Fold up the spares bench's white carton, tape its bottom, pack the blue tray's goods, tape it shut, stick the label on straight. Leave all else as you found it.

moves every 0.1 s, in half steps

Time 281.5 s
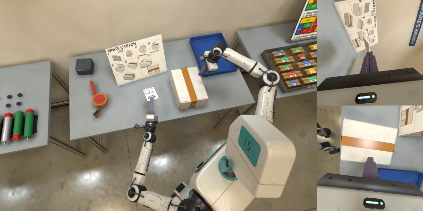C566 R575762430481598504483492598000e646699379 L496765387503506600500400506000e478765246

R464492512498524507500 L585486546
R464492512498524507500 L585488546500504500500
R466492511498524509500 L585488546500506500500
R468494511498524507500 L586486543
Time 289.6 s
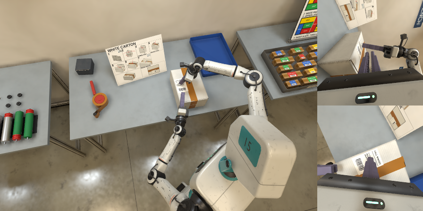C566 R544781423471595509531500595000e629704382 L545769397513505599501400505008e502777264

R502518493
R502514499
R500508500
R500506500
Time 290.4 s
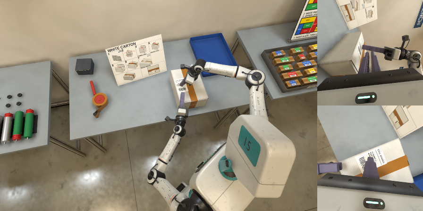C566 R545780419471595509531500595000e633703382 L545769397513506599501400505008e502777264

R509508456
R503516479
R500518494
R501514498
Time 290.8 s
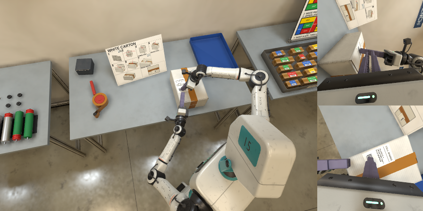C566 R547783412471595509531500595000e636703382 L545769397513506599501400505008e502777264

hold
hold
hold
R502478501499500498540e499484496 L475490476516496506540
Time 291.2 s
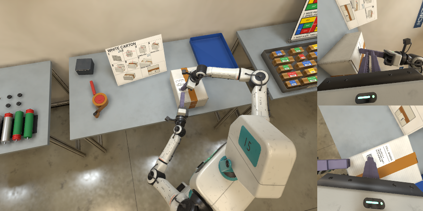C566 R547783412471595509531500595000e636703382 L545768396513504599501400503008e502777264

R506450498500500500540 L449478449532492510540
R522440482500498506540 L426480433532490512540
R546454463501498510540 L415484430525492510540
R561472449500498508540 L409488429514496505540
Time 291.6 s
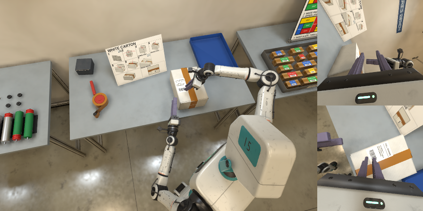C566 R554772407466593509530501595027e646700379 L528765382507485599509402484052e507788245

R565482439499500502540 L407488430502500501523
R565486450498500494532 L412486432488504495500
R561490471499500490500 L421486438479506491500
R539492500498502492500e520498490 L438486446473508491500
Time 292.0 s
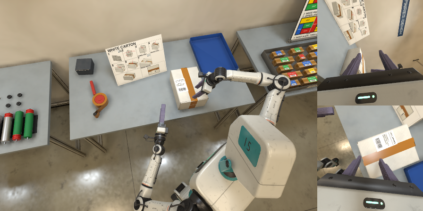C566 R567769398469594510530500595070e661703375 L510762367510495599505400494069e485776230

R519494516498502494500 L457488454472508489500
R506496515499500496500 L474494472481504493500
hold
hold
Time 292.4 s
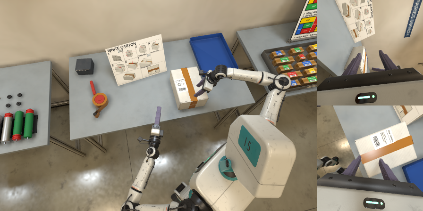C566 R568768401470595509530500595070e661702374 L506761362513505599500400505069e471759225

hold
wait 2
L500498500
L499498498
hold
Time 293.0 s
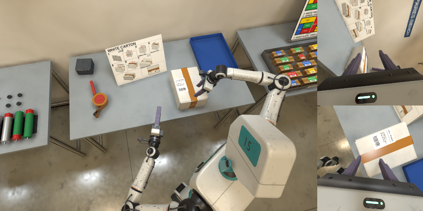C566 R568768401471595509530500595070e661702375 L506760362513505599501400505069e471759225

hold
hold
hold
hold
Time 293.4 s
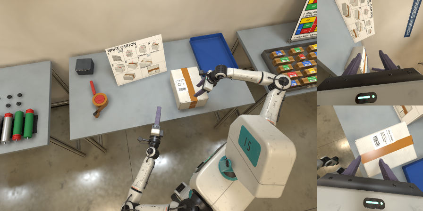C566 R568768401471595509530500595070e661702375 L506760362513505599501400505069e471759225

hold
hold
hold
hold
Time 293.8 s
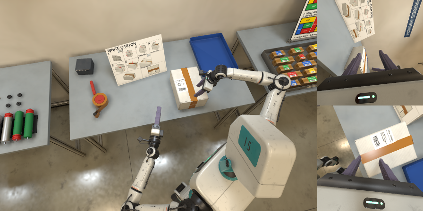C566 R568768401471595509530500595070e661702375 L505760362513505599501400505069e471759225

done
